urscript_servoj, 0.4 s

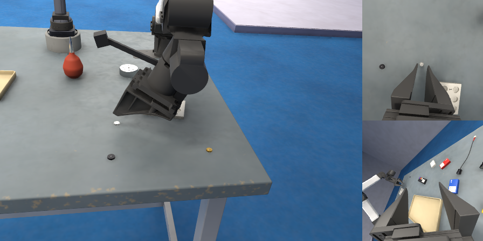R joints -63 -1 145 67 17 100, 295 -376 131, 79 56 -25, 30 -70 -65, 75. L joints 9 40 78 68 64 73, 439 124 40, -15 -41 -90, -91 41 -3, 23. Camera 965 72 361, -79 27 -55, 26 96 10
servoj([-1.1021, -0.0115, 2.5286, 1.1615, 0.2941, 1.7478]) # right
rq_move(0) # right
servoj([0.1652, 0.6981, 1.3530, 1.1827, 1.1256, 1.2822]) # left
rq_move(177) # left

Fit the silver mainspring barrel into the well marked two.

servoj([0.1666, 0.7198, 1.3496, 1.1804, 1.1274, 1.2822]) # left
